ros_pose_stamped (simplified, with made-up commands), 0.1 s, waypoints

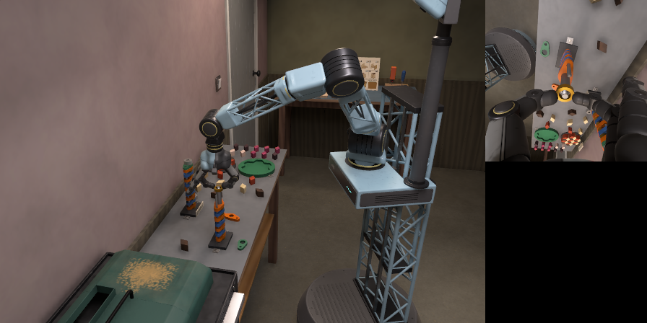R 677 94 251, -2 -14 -99, 99 -16 1, 23, tips 0 -26 158, 30 108 170, 0 20 160, -30 104 172. Base. Camera 708 1483 1017, -8 -90 -43, -99 10 -2
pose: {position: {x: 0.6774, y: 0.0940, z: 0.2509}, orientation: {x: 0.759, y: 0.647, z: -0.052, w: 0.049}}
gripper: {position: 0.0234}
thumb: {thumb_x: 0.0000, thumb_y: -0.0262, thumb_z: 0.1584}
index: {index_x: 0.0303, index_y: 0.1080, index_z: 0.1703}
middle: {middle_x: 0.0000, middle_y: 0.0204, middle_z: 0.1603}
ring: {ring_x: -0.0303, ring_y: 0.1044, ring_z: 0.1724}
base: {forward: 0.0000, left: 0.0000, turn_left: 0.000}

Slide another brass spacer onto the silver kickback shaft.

pose: {position: {x: 0.6771, y: 0.0943, z: 0.2424}, orientation: {x: 0.759, y: 0.647, z: -0.052, w: 0.049}}
gripper: {position: 0.0089}
thumb: {thumb_x: 0.0000, thumb_y: -0.0165, thumb_z: 0.1538}
index: {index_x: 0.0303, index_y: 0.1086, index_z: 0.1699}
middle: {middle_x: 0.0000, middle_y: 0.0055, middle_z: 0.1530}
ring: {ring_x: -0.0303, ring_y: 0.1041, ring_z: 0.1726}
base: {forward: 0.0004, left: 0.0000, turn_left: 0.000}
